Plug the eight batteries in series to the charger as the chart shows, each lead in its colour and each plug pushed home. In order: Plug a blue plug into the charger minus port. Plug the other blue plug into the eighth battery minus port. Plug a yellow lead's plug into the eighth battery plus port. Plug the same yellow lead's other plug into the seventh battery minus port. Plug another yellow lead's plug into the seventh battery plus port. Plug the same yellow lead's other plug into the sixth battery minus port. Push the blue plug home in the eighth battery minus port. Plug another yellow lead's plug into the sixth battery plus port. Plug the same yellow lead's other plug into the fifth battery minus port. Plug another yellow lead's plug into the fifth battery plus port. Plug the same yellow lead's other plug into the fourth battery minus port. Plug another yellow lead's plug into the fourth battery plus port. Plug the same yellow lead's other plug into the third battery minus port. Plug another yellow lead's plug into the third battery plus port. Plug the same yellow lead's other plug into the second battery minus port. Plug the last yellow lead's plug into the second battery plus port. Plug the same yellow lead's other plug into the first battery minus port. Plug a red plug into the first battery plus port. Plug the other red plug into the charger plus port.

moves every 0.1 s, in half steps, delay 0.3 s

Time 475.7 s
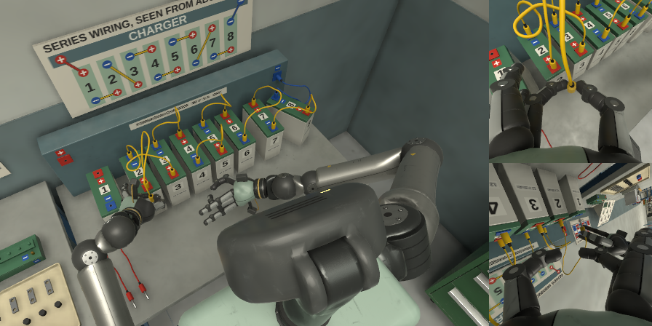C555 R478733387406533506484472405024t500478629i523599632m500520630r477602629e614674381 L431733381507564577599503488009t500517644i523423645m500490645r477422645e439728265

R557484503469510460500 L461478554502504507500
R558490505470510462500 L450500530
R558498502472512460500 L442518498
R557502498473516459500 L453522483
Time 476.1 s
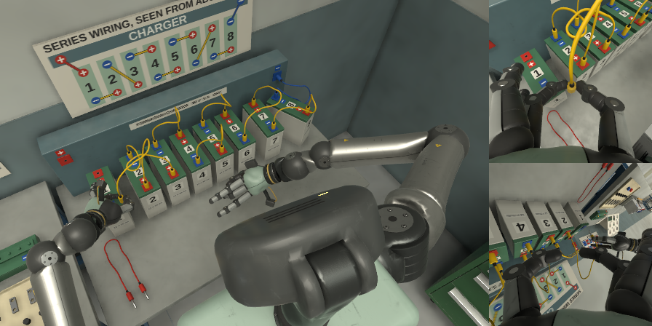C555 R490727386418558499470456415025t500478629i523602629m500520630r477603629e621661380 L412728381508563577598508483009t500517644i523423645m500490645r477422645e419719262

R555506499476516458500 L471516484
R557514501476518458500 L488508492
R557518503479518458500
R551518501483516462500e461490527
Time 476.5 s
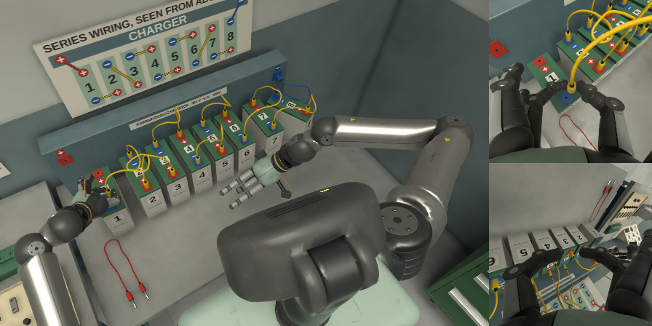C555 R503727387437578492449451430025t500478629i523603629m500520630r477603629e621656381 L401731384507563577598510482009t500517644i523423645m500490645r477422645e416716264

R543514501486514468500e464490524 L501498499
R531510499491512475500
R518504498495508485500
R507502495498502493500
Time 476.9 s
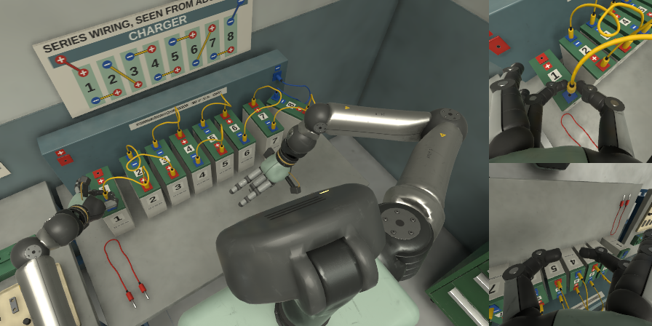C555 R516731387461591485427459445025t500478629i523603629m500520630r477603629e616653385 L400732384507563577598510483009t500517644i523423645m500490645r477422645e416716263

R503500497500500497500
hold
hold
hold
